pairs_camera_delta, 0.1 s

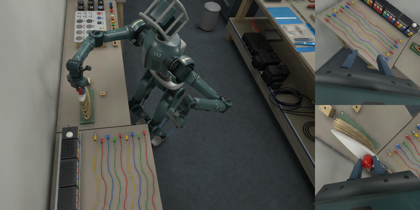R -457 -84 1340, -11 57 81, 89 42 -18, 30. L 43 139 1231, -59 75 31, -64 -67 39, 57. Base. Camera 1357, 11 -57 -81

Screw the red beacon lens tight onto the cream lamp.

R: position x=+0 y=+0 z=+0 rotation rx=-0.1 ry=+0.6 rz=+0.9 grip=-2 | L: position x=+0 y=+0 z=+0 | base forward=+0 left=+0 turn_left=+0.0
